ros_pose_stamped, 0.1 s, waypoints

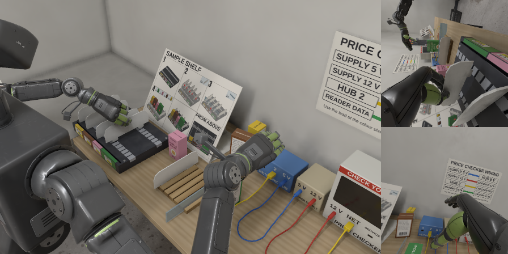R 482 -369 262, 64 26 -73, 76 -35 54, 96, tips 15 -12 123, 21 106 124, 4 106 125, -13 107 122, -28 104 102. L 491 164 113, 69 -18 -70, 22 98 -4, 0, tips 15 -40 124, 24 -54 125, 6 -53 125, -11 -43 56, -22 -42 51. Base. Camera -190 -676 887, 63 49 -61, 62 -79 0
right_pose: {position: {x: 0.4820, y: -0.3689, z: 0.2624}, orientation: {x: 0.741, y: 0.560, z: 0.358, w: 0.094}}
right_gripper: {position: 0.0960}
right_thumb: {thumb_x: 0.0150, thumb_y: -0.0120, thumb_z: 0.1231}
right_index: {index_x: 0.0211, index_y: 0.1057, index_z: 0.1242}
right_middle: {middle_x: 0.0040, middle_y: 0.1062, middle_z: 0.1253}
right_ring: {ring_x: -0.0125, ring_y: 0.1067, ring_z: 0.1216}
right_little: {little_x: -0.0282, little_y: 0.1044, little_z: 0.1022}
left_pose: {position: {x: 0.4914, y: 0.1636, z: 0.1128}, orientation: {x: 0.092, y: 0.916, z: -0.062, w: 0.385}}
left_gripper: {position: 0.0000}
left_thumb: {thumb_x: 0.0147, thumb_y: -0.0404, thumb_z: 0.1242}
left_index: {index_x: 0.0237, index_y: -0.0540, index_z: 0.1252}
left_middle: {middle_x: 0.0057, middle_y: -0.0534, middle_z: 0.1250}
left_ring: {ring_x: -0.0106, ring_y: -0.0428, ring_z: 0.0559}
left_little: {little_x: -0.0223, little_y: -0.0416, little_z: 0.0506}
base: {forward: 0.0000, left: 0.0000, turn_left: 0.000}

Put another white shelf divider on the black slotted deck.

right_pose: {position: {x: 0.4819, y: -0.3688, z: 0.2625}, orientation: {x: 0.741, y: 0.560, z: 0.359, w: 0.094}}
right_thumb: {thumb_x: 0.0149, thumb_y: -0.0119, thumb_z: 0.1231}
right_ring: {ring_x: -0.0126, ring_y: 0.1067, ring_z: 0.1216}
left_gripper: {position: 0.0001}
left_thumb: {thumb_x: 0.0156, thumb_y: -0.0541, thumb_z: 0.1193}
left_index: {index_x: 0.0221, index_y: -0.0481, index_z: 0.1227}
left_middle: {middle_x: 0.0056, middle_y: -0.0468, middle_z: 0.1221}
left_ring: {ring_x: -0.0108, ring_y: -0.0429, ring_z: 0.0557}
left_little: {little_x: -0.0217, little_y: -0.0416, little_z: 0.0509}
base: {forward: 0.0002, left: -0.0004, turn_left: 0.000}
